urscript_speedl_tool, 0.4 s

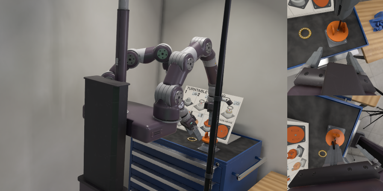R 405 541 1672, 0 100 0, -31 0 -95, 4. L 316 602 1632, 54 81 22, 38 0 -92, 80. Base. Camera 701, 1 24 97, 100 -6 0

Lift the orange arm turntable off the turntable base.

speedl(in_tool([0.005, -0.006, 0.001, 0.00, 0.00, 2.17]), a=5) # right
rq_move(255) # right
speedl(in_tool([0.000, 0.000, 0.000, 0.00, 0.00, 0.00]), a=5) # left
rq_move(38) # left
set_base([0.000, 0.000, 0.000])
